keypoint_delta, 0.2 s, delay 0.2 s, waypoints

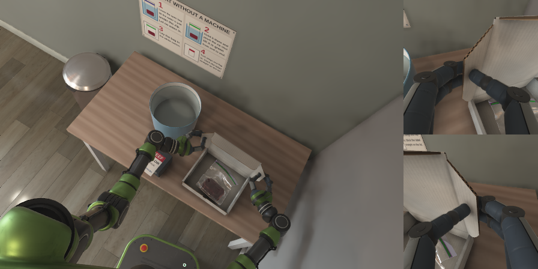R 402 1261 348, 17 34 92, 98 -1 -18, 0, tips 0 -9 142, 12 5 145, -12 11 146. L 146 1261 517, 79 34 52, 55 0 -84, 0, tips 0 6 142, 12 -8 146, -12 -14 145. Base. Camera 1481, 10 92 39, 99 -11 0

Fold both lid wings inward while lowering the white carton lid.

R446512493529496496527496492t500505499i500488494m500489496 L518513448486494526482494522t500495499i500512495m500510496 B500500500
